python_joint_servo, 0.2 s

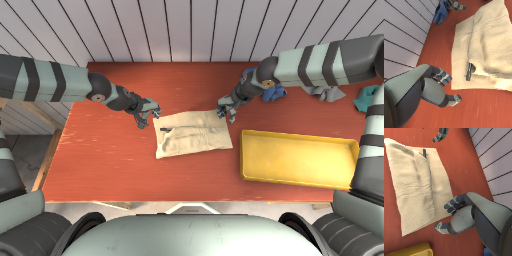R joints 116 25 39 103 29 -8 -49, 468 -125 929, -33 -12 -94, 73 59 -34, 38, tips 13 14 105, 17 64 105, 3 64 106, -11 65 103. L joints 115 34 35 112 22 8 -57, 472 152 915, -14 8 -99, -79 60 16, 38, tips 12 -14 105, 18 -64 106, 3 -65 106, -11 -65 102. Torso joints 802. Base. Head 0 62. Camera 119 0 1515, 47 0 -88, 0 -100 0
right.servo_j([2.022, 0.439, 0.674, 1.805, 0.511, -0.143, -0.863])
right.gripper.move(0.038)
right.move_thumb(0.013, 0.014, 0.105)
right.move_index(0.017, 0.064, 0.105)
right.move_middle(0.003, 0.064, 0.106)
right.move_ring(-0.011, 0.065, 0.103)
left.servo_j([2.013, 0.594, 0.615, 1.947, 0.391, 0.139, -1.003])
left.gripper.move(0.038)
left.move_thumb(0.012, -0.014, 0.105)
left.move_index(0.018, -0.064, 0.106)
left.move_middle(0.003, -0.065, 0.106)
left.move_ring(-0.011, -0.065, 0.102)
torso.move(0.802)
base.move(0.000, 0.000, 0.000)
head.move(0.001, 1.082)

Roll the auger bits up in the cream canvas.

right.servo_j([2.026, 0.476, 0.673, 1.859, 0.466, -0.082, -1.016])
right.move_ring(-0.011, 0.065, 0.102)
left.servo_j([2.017, 0.618, 0.602, 1.963, 0.328, 0.098, -1.141])
left.move_ring(-0.010, -0.065, 0.102)
torso.move(0.800)
head.move(0.004, 1.080)
